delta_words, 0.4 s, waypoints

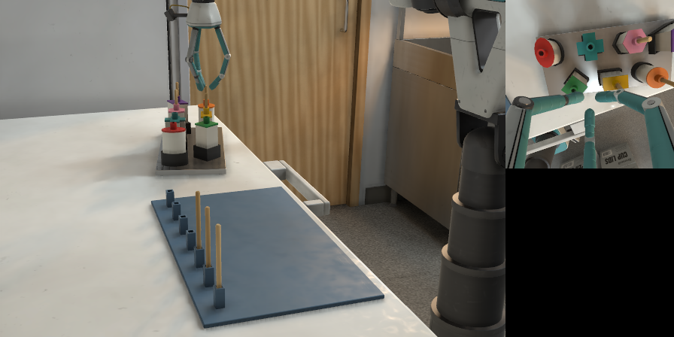R -117 369 1630, 0 100 2, 55 -2 84, 19, tips 0 -16 200, 14 8 200, -14 8 200. Base. Camera 1425, 0 34 94, 100 0 0

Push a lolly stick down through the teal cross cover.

R right 8 up 4 near 175 tipaway 0 close 1t500500500i500500500m500500500 B500500500
